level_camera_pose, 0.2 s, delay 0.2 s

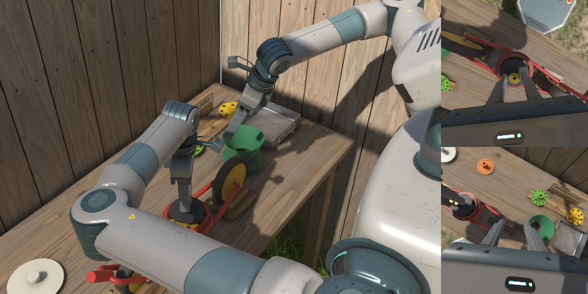R 28 842 1069, -38 92 12, 30 0 95, 56. L -91 920 871, 0 100 0, -4 0 -100, 41. Base. Camera 1087, 0 65 76, 100 0 0
R507711517462592512530500595056 L477730468500600500496500400041 B500500500

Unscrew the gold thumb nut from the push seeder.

L477730468500600500409500458041
